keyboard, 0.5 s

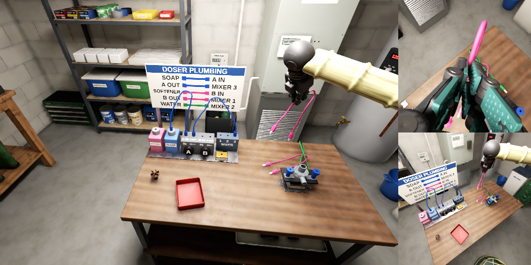R 402 381 690, 43 83 36, 47 14 -87, 5. Camera 732, 0 63 78, 100 0 0

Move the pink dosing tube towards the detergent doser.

> a99 f19 s101 k4 q16 l2 x5
